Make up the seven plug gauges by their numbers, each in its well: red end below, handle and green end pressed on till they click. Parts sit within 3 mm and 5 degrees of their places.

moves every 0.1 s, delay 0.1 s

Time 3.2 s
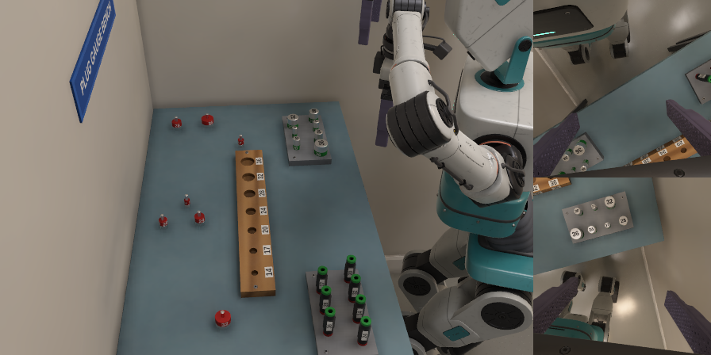C540 R564670595500600500534500594128e630625623 L563683509499600500465499406128e556630435

hold
R500498500 L500498500
R500491500e500491500 L500491500e500491500
R500483500e500482500 L500483500e500482500
R500477499e500478500 L500478500e500478500
R500474500e499478498 L500474500e500478501
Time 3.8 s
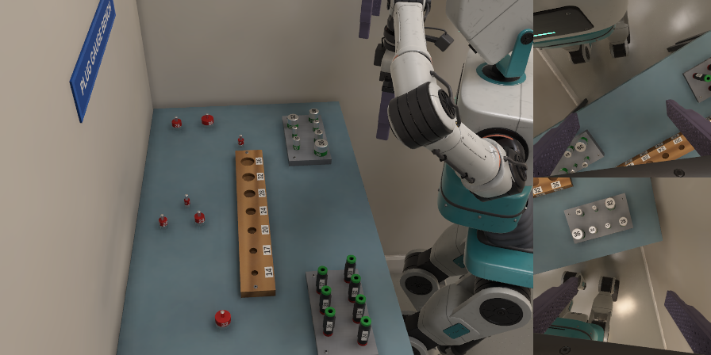C540 R565664595500600500534500594128e630621623 L563678509499600500465500406128e557626435

R500476500e500478498 L500475500e500479501
R500479500e500479499 L500479500e500480500
R500481500e500480500 L500481500e500480500
R500481500e500481501 L500482500e500480500
R500482500e500481501 L500482500e500480500
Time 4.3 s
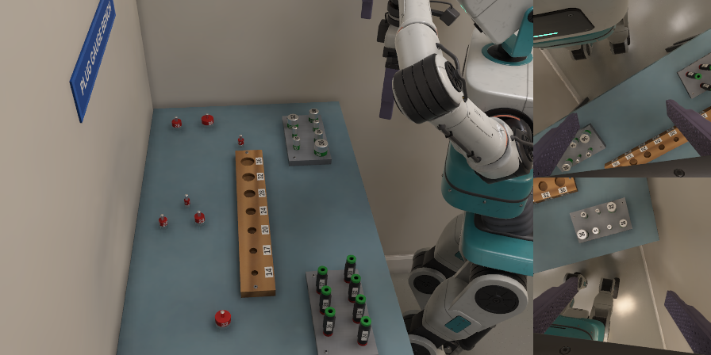C540 R564651595500600500534500594128e630608623 L563665509500600500465500406128e557614436

R500486500e501482502 L500486500e499481499
R500493500e501489502 L500493500e499488499
hold
hold
hold
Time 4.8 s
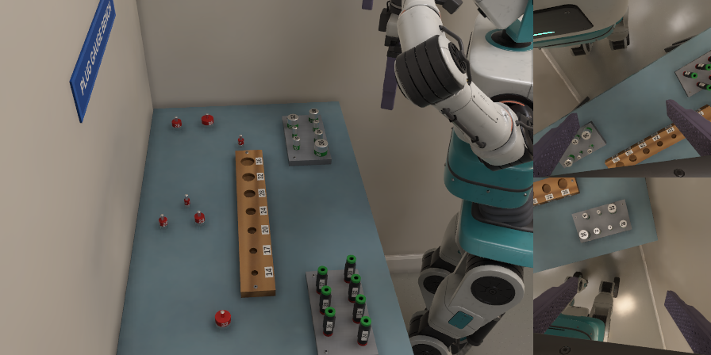C540 R564646595500600500534500594128e630601623 L563660509499600500465499406128e556607435

hold
B500500501
B500500507
B500500517
B500500528
L500500499 B500500537
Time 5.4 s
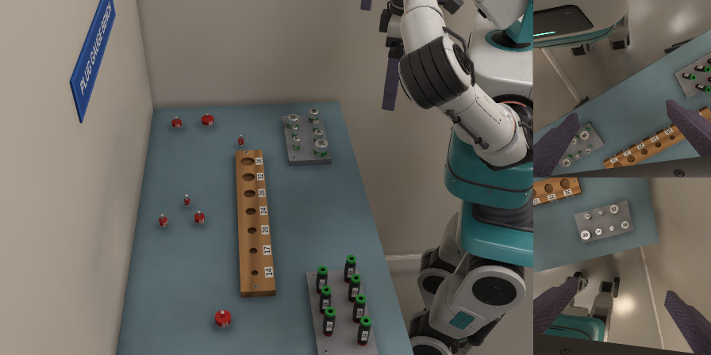C540 R563646593500600500532500595128e628601623 L564660507499600500467499405128e558607433

L500500499 B500500545
B500500553
R499500499 L500500499 B500500560
B500500566
B500500570
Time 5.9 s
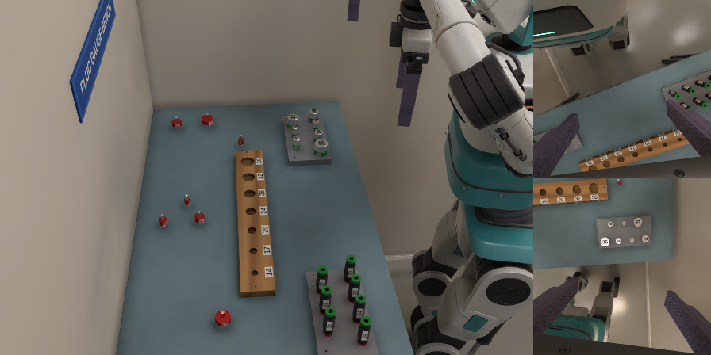C540 R549646578500600500514500599128e608601619 L566660493500600500485500401128e575607419

B500500574
B500500577
B500500578
B500500577
B500500576
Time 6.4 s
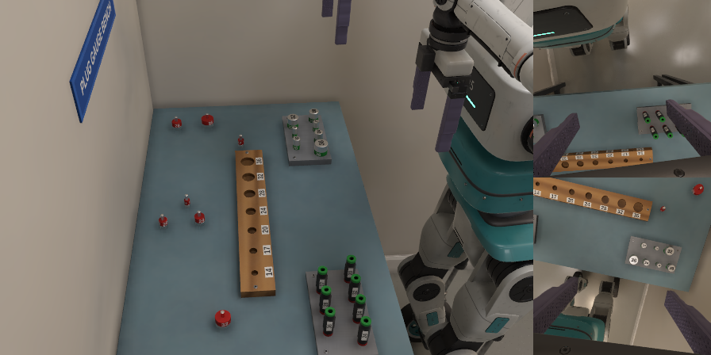C540 R535646549500600500485500599128e579601605 L576660473500600500515500401128e605607405

B500500573
B500500569
B500500564
B500500558
B500500551
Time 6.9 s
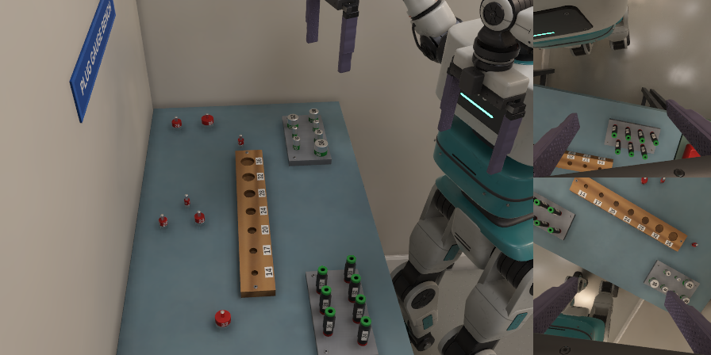C540 R529646518500600500458500591128e556601585 L590660457500600500541500409128e637607400

B500500543
R500500501 B500500534
B500500524
B500500514
R500500501 L499500501 B500500505
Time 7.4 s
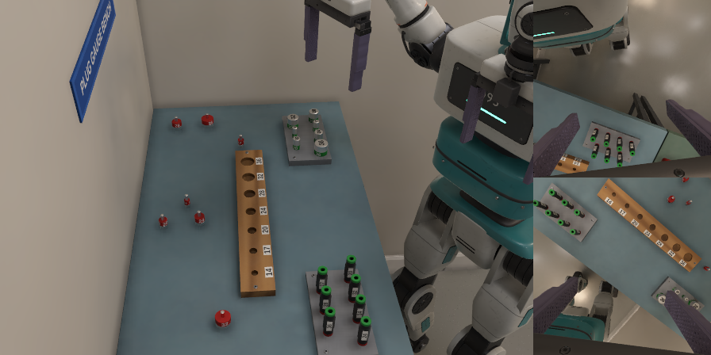C540 R530646502500600500445500583128e546601571 L599660450500600500555500416128e654607401

hold
hold
hold
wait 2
R499500501
R498498504499502500500
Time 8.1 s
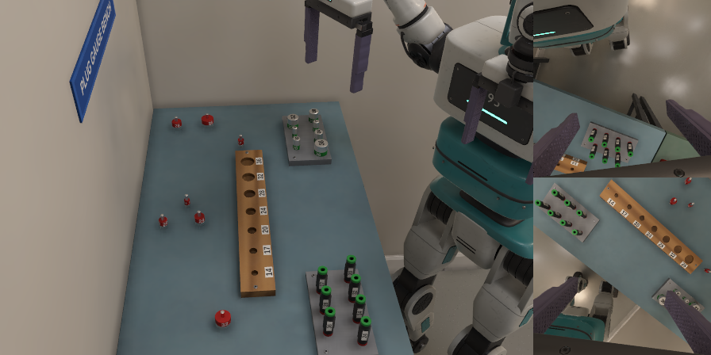C540 R530646501500600500444500583128e546601571 L600660449500600499555500417128e655607401

R497497507498503500500
R495496511498504500500e504500512
R493494515497506500500e506500516
R493493518496507499500e506501520
R492493522495508499500e507503523
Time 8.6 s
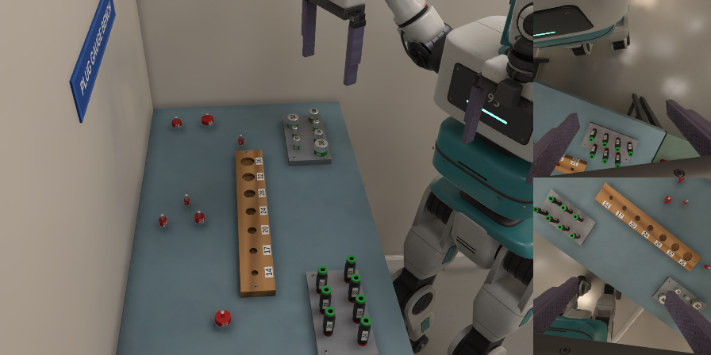C540 R528644506500600496450503586128e547602577 L600660449500600499555500417128e655607401

R491493524495509499500e508505526
R492493527494509498500e508507528
R493494529492510497500e509510532
R494496530491510496500e510514533
R495498530490510495500e510518534
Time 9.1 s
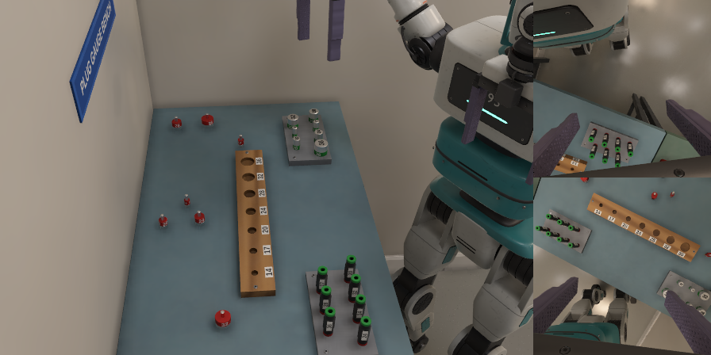C540 R524641520502599484466516593128e552606592 L600660449500600500555500417128e655607401

R497500529489510494500e509522534
R499503527488509493500e508526533
R500505525487507492500e506530531
R502508521487506490500e504534528
R504511515486504489500e501538524
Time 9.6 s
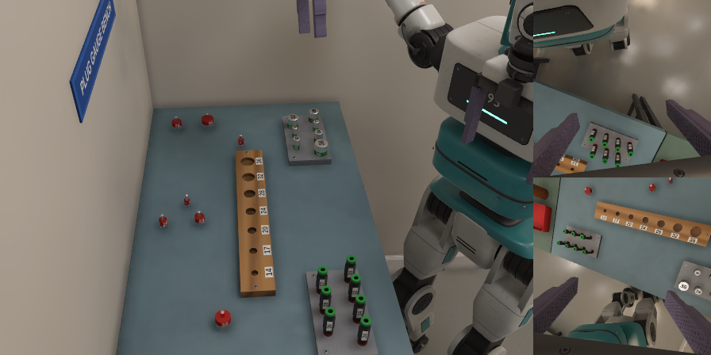C540 R522641534508592463484538591128e557620612 L600660449500600500555500417128e655607401

R506512509485501489500e498541520
R509512503485499488500e495543515
R511512497486497488500e490544508
R513511490486493488500e487542502
R515509484486490489500e481542496
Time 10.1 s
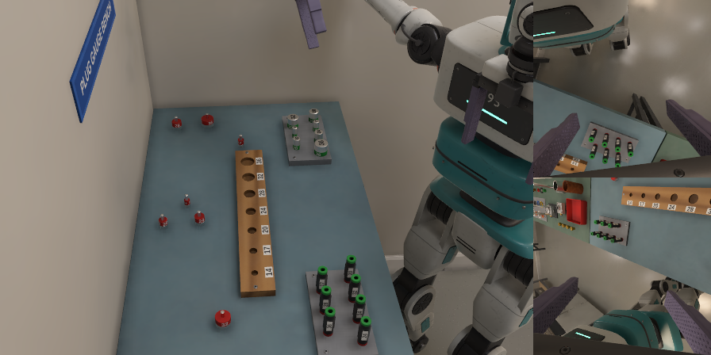C540 R526648539527572436499567574128e554644622 L600660450500600499555500417128e655607401

R516508479487487491500e479541488
R516509475488484494500e474537480 Le501499500
R514510472490482498500e470533472
R512510467491481501500e468527465
R509513461493482502500e468520459
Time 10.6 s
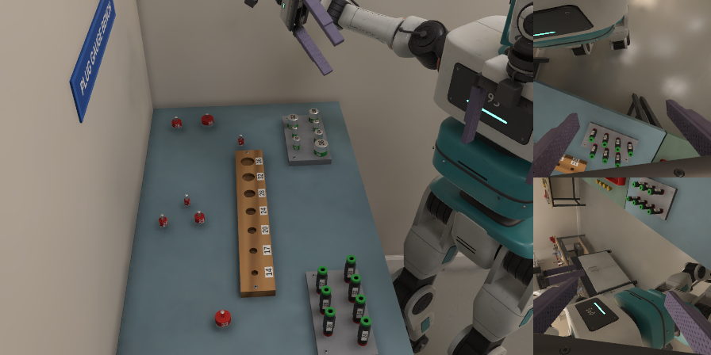C540 R535653527554550432492583555128e541666613 L600660450500600499555499417128e655607401

R502519456498486503500e471513457
R493525454504492504500e475505458
R488531454508497504500e479498461
R486534455511500506500e483496463
R487535458512500508500e485491463
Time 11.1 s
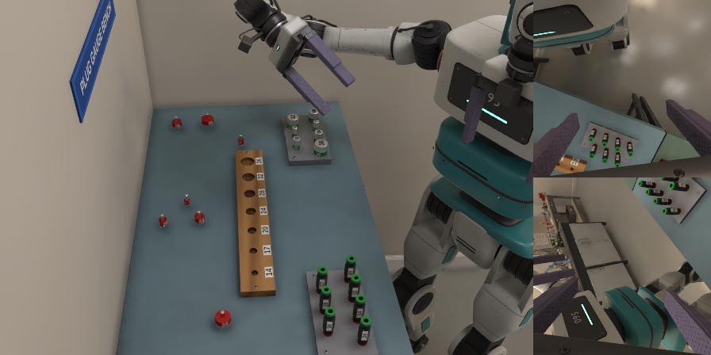C540 R534665503566553447476582552128e525671589 L599660449500600499555499417128e655607401

R488535461513500510500e488487465
R488534465513501512500e490484466
R487532470513501513500e492483466
R486529475513501514500e495481470
R484526479512501515500e497480471 Le501499499
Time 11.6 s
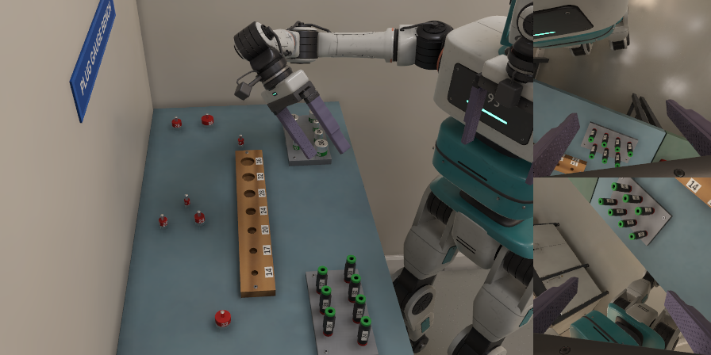C540 R528683482554576465460560569128e518664568 L600660449500600499555499417128e655607401

R483523482512501516500e499480473 Le500500499
R482519486511501516500e501480476
R481515490510500516500e502481478
R480511493509500515500e503483481
R481507494508501514500e504483484
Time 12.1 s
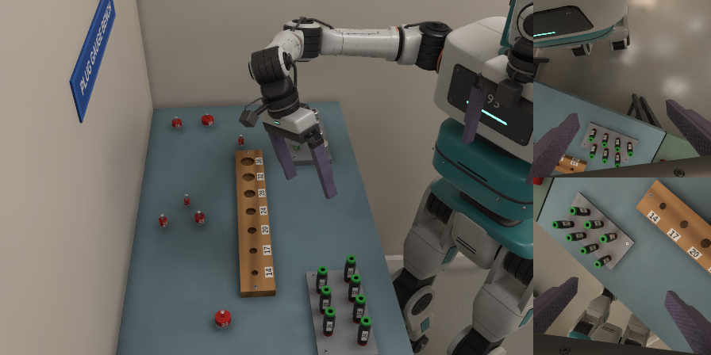C540 R519695473528595485447529580128e518653552 L600660449500600499555499417128e655607401

R482505496507501513500e504485486
R484502497505500511500e503488488
R486501498504500509500e503490490
R488500499504501508500e503492491
R491500499503501506500e503492495
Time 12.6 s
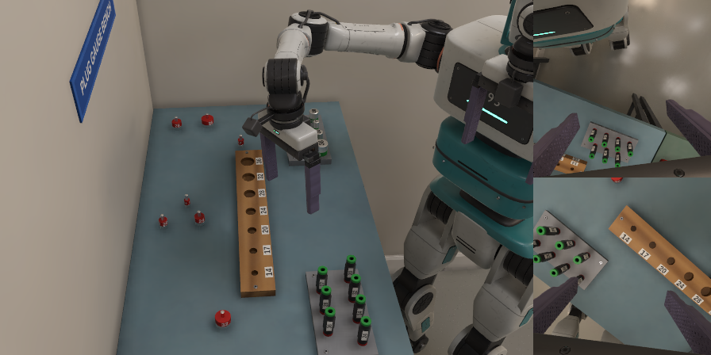C540 R509698470506600497444506583128e520645544 L600660450500600499555499417128e655607401

R495499499501500504500e501496497
Re500499499
hold
hold
R500500500
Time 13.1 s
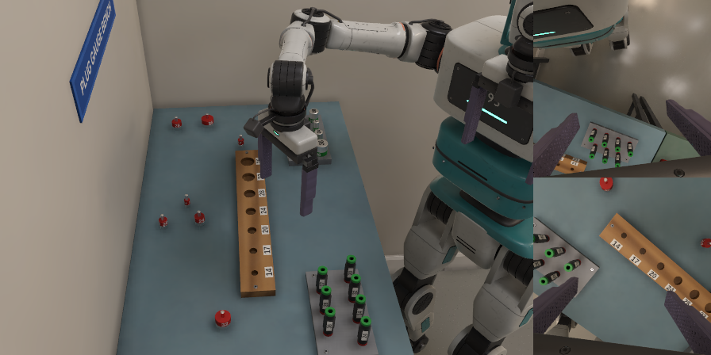C540 R506697470500600500444500583128e521643543 L600660449500600499555499417128e655607401

B500500505
B500500519
B500500537
R501500498 B500500551
L501500499 B500500558
